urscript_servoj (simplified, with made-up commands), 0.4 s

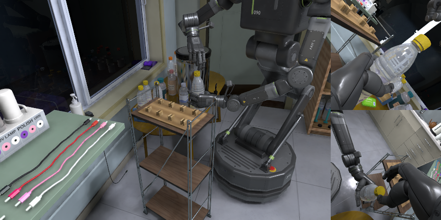R joints 30 51 -37 128 65 -71 -8, 354 -145 870, 0 0 -100, 46 89 0, 44, tips 15 17 125, 24 76 126, 7 76 126, -10 40 66, -21 39 59. L joints 19 5 -67 58 12 29 95, 352 -182 712, -12 -99 -1, -99 12 -3, 26, tips 15 -21 124, 24 -75 128, 5 -50 115, -12 -50 116, -28 -91 108. Torso joints 290. Base. Camera 1127 658 1278, -49 -71 -51, -80 60 -6
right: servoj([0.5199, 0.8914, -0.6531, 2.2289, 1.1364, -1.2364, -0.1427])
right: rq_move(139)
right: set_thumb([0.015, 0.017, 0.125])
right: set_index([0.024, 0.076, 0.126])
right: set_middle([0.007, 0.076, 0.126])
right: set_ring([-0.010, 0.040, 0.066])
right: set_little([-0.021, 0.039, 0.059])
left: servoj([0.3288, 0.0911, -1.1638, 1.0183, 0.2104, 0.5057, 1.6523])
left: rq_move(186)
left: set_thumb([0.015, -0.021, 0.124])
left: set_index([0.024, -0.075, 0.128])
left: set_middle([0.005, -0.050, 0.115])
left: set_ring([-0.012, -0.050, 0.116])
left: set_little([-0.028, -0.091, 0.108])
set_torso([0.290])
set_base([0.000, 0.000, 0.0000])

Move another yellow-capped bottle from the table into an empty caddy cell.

right: servoj([0.5010, 0.9005, -0.6523, 2.1984, 1.1408, -1.2058, -0.1793])
right: set_index([0.024, 0.076, 0.125])
right: set_little([-0.021, 0.040, 0.059])
left: servoj([0.3393, 0.0599, -1.1646, 0.9583, 0.2092, 0.5656, 1.6557])
left: rq_move(225)
left: set_thumb([0.017, -0.030, 0.124])
left: set_index([0.024, -0.072, 0.128])
left: set_middle([0.005, -0.046, 0.112])
left: set_ring([-0.012, -0.046, 0.114])
left: set_little([-0.027, -0.092, 0.108])
